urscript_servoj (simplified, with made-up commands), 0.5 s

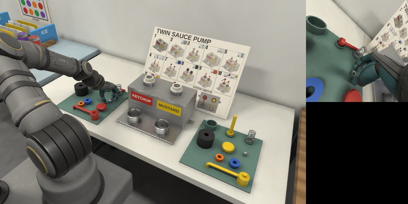R joints -82 57 -54 103 25 21 48, 481 229 13, 0 0 -100, 94 -34 0, 25, tips 13 21 104, 20 58 105, 5 59 105. Torso joints 535. Base. Camera -136 -322 616, 70 38 -60, 49 -87 2
servoj([-1.4253, 1.0025, -0.9420, 1.8044, 0.4288, 0.3658, 0.8454])
rq_move(175)
set_thumb([0.013, 0.021, 0.104])
set_index([0.020, 0.058, 0.105])
set_middle([0.005, 0.059, 0.105])
set_torso([0.535])
set_base([0.000, 0.000, 0.0000])

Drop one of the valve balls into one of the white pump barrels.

servoj([-1.4250, 1.0020, -0.9412, 1.8056, 0.4291, 0.3643, 0.8451])
rq_move(206)
set_thumb([0.013, 0.025, 0.104])
set_index([0.020, 0.051, 0.105])
set_middle([0.005, 0.055, 0.105])
